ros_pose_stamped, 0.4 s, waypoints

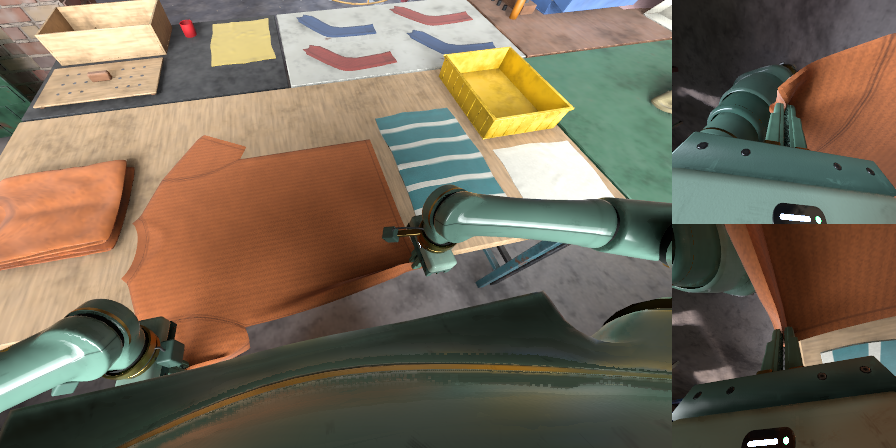R 289 -234 843, 0 1 -100, 100 1 0, 4. L 176 270 847, -16 0 -99, 99 0 -16, 4. Base. Camera 119 -13 1391, 48 -10 -87, -20 -98 0
right_pose: {position: {x: 0.2894, y: -0.2344, z: 0.8426}, orientation: {x: -0.704, y: -0.710, z: -0.004, w: 0.003}}
right_gripper: {position: 0.0044}
left_pose: {position: {x: 0.1761, y: 0.2700, z: 0.8470}, orientation: {x: -0.703, y: -0.706, z: 0.059, w: 0.057}}
left_gripper: {position: 0.0036}
base: {forward: 0.0000, left: 0.0000, turn_left: 0.000}

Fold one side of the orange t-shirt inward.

right_pose: {position: {x: 0.2956, y: -0.2345, z: 0.8534}, orientation: {x: -0.704, y: -0.710, z: 0.004, w: 0.006}}
right_gripper: {position: 0.0011}
left_pose: {position: {x: 0.1954, y: 0.2704, z: 0.8798}, orientation: {x: -0.698, y: -0.703, z: 0.096, w: 0.094}}
left_gripper: {position: 0.0019}
base: {forward: -0.0001, left: 0.0000, turn_left: 0.000}
